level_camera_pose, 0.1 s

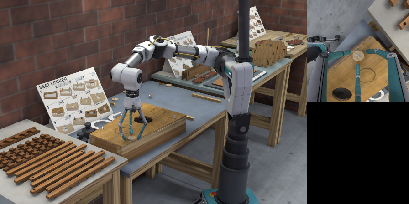R -91 853 1687, -2 100 1, -93 -2 37, 57, tips 0 -32 199, 32 19 200, -30 17 200. Base. Camera 971, 0 37 93, 100 -1 0
R477713672498600501407498537057t500500500i500500500m500500500 B500500500

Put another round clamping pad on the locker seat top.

R479706681498600501407498538060t500496500i500499500m500501500
